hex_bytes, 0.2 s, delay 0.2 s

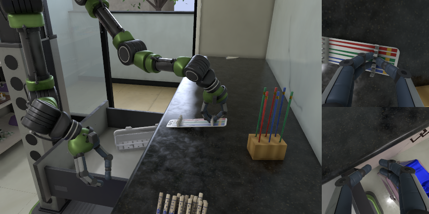R -170 479 564, 45 82 -36, -62 0 -78, 17, tips 0 -17 146, 12 16 146, -12 16 146. L 206 470 911, 6 97 24, 97 0 -24, 2, tips 0 8 145, 12 -11 147, -12 -11 146. Base. Camera 727, 0 42 91, 100 1 0

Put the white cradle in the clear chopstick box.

800800800800800800DDE8008008008008008008008008008088047F4800800800FFF8007D17DE8008247E280082B7ED800800800
